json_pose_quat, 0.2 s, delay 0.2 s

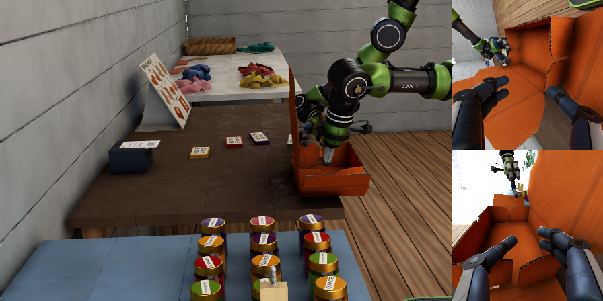R 485 -59 865, 25 96 -16, 96 -21 19, 33, tips 0 -26 145, 12 24 146, -12 26 147. L 490 200 929, 13 -83 -54, 13 56 -82, 61, tips 0 40 146, 12 -38 147, -12 -38 147. Base. Camera 656 1639 1326, 5 -96 -27, -100 -4 -5
{"right": {"position": [0.485, -0.059, 0.865], "rotation": [0.348, -0.554, -0.521, -0.548], "gripper": 0.033, "thumb": [0.000, -0.026, 0.145], "index": [0.012, 0.024, 0.146], "middle": [-0.012, 0.026, 0.147]}, "left": {"position": [0.490, 0.200, 0.929], "rotation": [0.086, 0.026, 0.878, -0.470], "gripper": 0.061, "thumb": [0.000, 0.040, 0.146], "index": [0.012, -0.038, 0.147], "middle": [-0.012, -0.038, 0.147]}, "base": [0.000, 0.000, 0.000]}

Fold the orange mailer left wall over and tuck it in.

{"right": {"position": [0.484, -0.058, 0.861], "rotation": [0.349, -0.553, -0.522, -0.548], "gripper": 0.030, "thumb": [0.000, -0.023, 0.146], "index": [0.012, 0.024, 0.147], "middle": [-0.012, 0.023, 0.147]}, "left": {"position": [0.468, 0.307, 0.918], "rotation": [0.028, 0.021, 0.892, -0.450]}}
